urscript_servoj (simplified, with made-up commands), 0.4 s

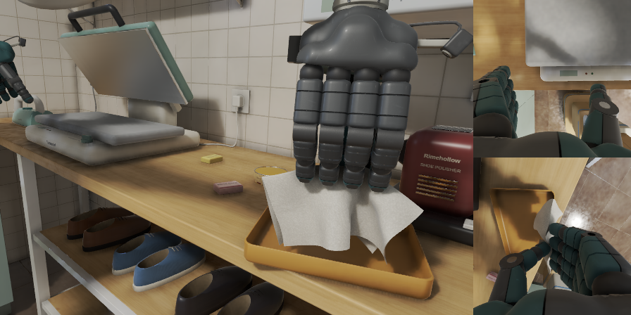R joints 39 67 42 -132 103 -56, 449 -751 1013, -7 -3 -100, -92 -37 7, 0, tips 0 -17 179, 43 5 182, 14 5 182, -14 5 182, -43 5 182. L joints 1 78 129 66 -79 129, 441 406 1032, 41 0 -91, 0 -100 0, 156, tips 0 97 180, 43 -93 183, 14 -93 183, -14 -93 183, -43 -93 183. Torso joints 565. Camera 68 -901 1115, 74 63 -24, 65 -76 3
right: servoj([0.6743, 1.1645, 0.7258, -2.3112, 1.8031, -0.9710])
right: rq_move(255)
right: set_thumb([0.000, -0.017, 0.179])
right: set_index([0.043, 0.005, 0.182])
right: set_middle([0.014, 0.005, 0.182])
right: set_ring([-0.014, 0.005, 0.182])
right: set_little([-0.043, 0.005, 0.182])
left: servoj([0.0212, 1.3632, 2.2569, 1.1506, -1.3810, 2.2594])
left: rq_move(0)
left: set_thumb([0.000, 0.097, 0.180])
left: set_index([0.043, -0.093, 0.183])
left: set_middle([0.014, -0.093, 0.183])
left: set_ring([-0.014, -0.093, 0.183])
left: set_little([-0.043, -0.093, 0.183])
set_torso([0.565])

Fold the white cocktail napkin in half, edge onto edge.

right: servoj([0.5431, 1.2255, 0.8119, -2.2133, 1.8008, -0.9565])
right: set_thumb([0.000, -0.013, 0.177])
right: set_index([0.043, 0.003, 0.182])
right: set_middle([0.014, 0.003, 0.182])
right: set_ring([-0.014, 0.003, 0.182])
right: set_little([-0.043, 0.003, 0.182])
left: servoj([0.0202, 1.3655, 2.2582, 1.1511, -1.3793, 2.2611])
